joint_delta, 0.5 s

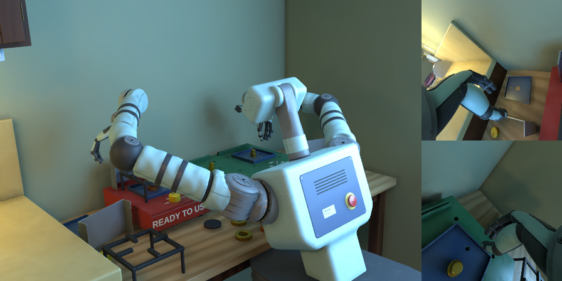R joints 122 73 -93 80 126 -132 162, 637 -388 151, 3 5 -100, 5 -100 -5, 12, tips 12 25 104, 20 50 105, 5 50 105. L joints 129 76 -82 88 129 -138 143, 615 341 247, -1 -2 -100, -51 -86 3, 43, tips 13 -8 105, 20 -63 106, 5 -65 105. Torso joints 92. Base. Camera -728 1027 724, 74 -61 -28, -65 -76 -4

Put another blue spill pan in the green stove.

R588523540594546448403504t500499501i500504500m500503500 L407460481302393567489485t501484498i500506499m500507499 B500500500
